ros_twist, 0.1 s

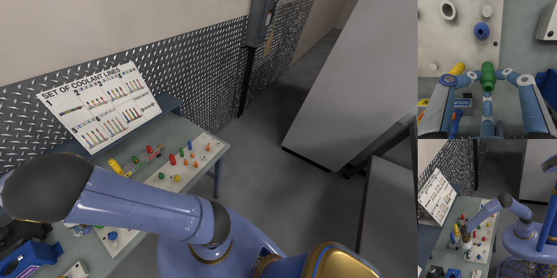R 450 250 60, 0 0 -100, 49 87 0, 24, tips 0 -19 145, 18 12 145, -16 10 145. Base. Camera -9 90 730, 43 -52 -74, -77 -64 0

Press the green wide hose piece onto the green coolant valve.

twist: {linear: {x: 0.000, y: 0.000, z: 0.060}, angular: {x: 0.00, y: 0.00, z: 0.00}}
gripper: {position: 0.009}
thumb: {thumb_x: 0.000, thumb_y: -0.030, thumb_z: 0.010}
index: {index_x: 0.040, index_y: 0.020, index_z: 0.020}
middle: {middle_x: -0.030, middle_y: 0.020, middle_z: 0.020}
cmd_vel: {linear: {x: 0.000, y: 0.000}, angular: {z: 0.00}}
